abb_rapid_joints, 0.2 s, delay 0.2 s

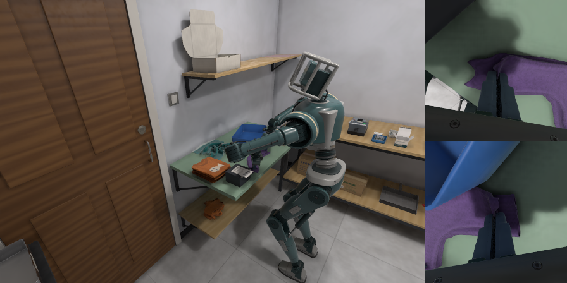R joints 73 52 -102 118 69 -53 87, 382 -131 32, 11 32 -94, -27 -90 -34, 2. L joints 73 53 -108 131 49 -61 129, 327 134 31, 20 -22 -95, 61 -73 30, 3. Torso joints 391. Base. Camera -264 1176 806, 60 -67 -43, -76 -65 -7
T_ROB_R: MoveAbsJ [72.8,51.8,-101.6,117.8,68.6,-53.4,86.8], vmax, fine, tool0;
T_ROB_R: g_MoveTo 2.2;
T_ROB_L: MoveAbsJ [72.7,52.6,-107.9,131.5,48.6,-60.8,129.1], vmax, fine, tool0;
T_ROB_L: g_MoveTo 2.7;
Set_torso [390.7];
Set_base [0.0,0.0,0.0];

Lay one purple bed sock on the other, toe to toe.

T_ROB_R: MoveAbsJ [72.9,51.7,-101.6,117.7,68.9,-53.5,86.7], vmax, fine, tool0;
T_ROB_R: g_MoveTo 32.2;
T_ROB_L: MoveAbsJ [72.7,52.4,-107.9,131.3,48.8,-61.0,129.2], vmax, fine, tool0;
T_ROB_L: g_MoveTo 31.7;
Set_base [-0.2,0.0,0.0];
